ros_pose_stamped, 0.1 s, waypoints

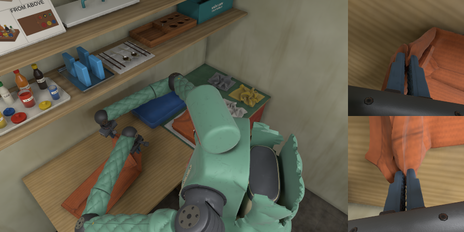R 704 -398 184, -7 -19 -98, 34 92 -20, 4. L 507 -320 180, -7 -21 -97, 34 91 -23, 6. Base. Camera 94 573 1440, 15 -69 -71, -98 -21 0
right_pose: {position: {x: 0.7043, y: -0.3984, z: 0.1840}, orientation: {x: -0.174, y: -0.980, z: 0.099, w: 0.019}}
right_gripper: {position: 0.0041}
left_pose: {position: {x: 0.5075, y: -0.3196, z: 0.1795}, orientation: {x: -0.174, y: -0.978, z: 0.113, w: 0.018}}
left_gripper: {position: 0.0063}
base: {forward: 0.0000, left: 0.0000, turn_left: 0.000}

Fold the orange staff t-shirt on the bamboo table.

right_pose: {position: {x: 0.7307, y: -0.3313, z: 0.2240}, orientation: {x: -0.174, y: -0.979, z: 0.103, w: 0.018}}
right_gripper: {position: 0.0000}
left_pose: {position: {x: 0.5339, y: -0.2525, z: 0.2195}, orientation: {x: -0.172, y: -0.974, z: 0.147, w: 0.026}}
left_gripper: {position: 0.0043}
base: {forward: -0.0006, left: -0.0005, turn_left: 0.000}
